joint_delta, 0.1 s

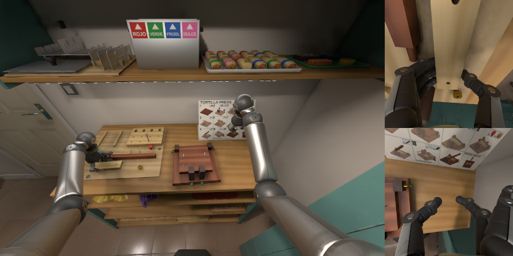R joints 40 6 -5 88 -18 -109 94, 698 -268 231, 33 -21 -92, 17 -94 28, 27, tips 0 -23 145, 23 101 131, 0 22 147, -23 98 133. L joints 32 25 21 58 -36 -92 10, 581 573 32, -2 19 -98, -100 -8 0, 44, tips 0 31 144, 23 -30 146, 0 -30 146, -23 -30 146. Torso joints 852. Base. Head 0 41. Camera 140 1 726, 75 0 -66, 0 -100 0

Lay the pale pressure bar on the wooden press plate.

R500500500501500500500499t500500500i500502498m500500500r500504496 L504493517522492472496485t500464484i500521494m500521494r500521494 B500500500
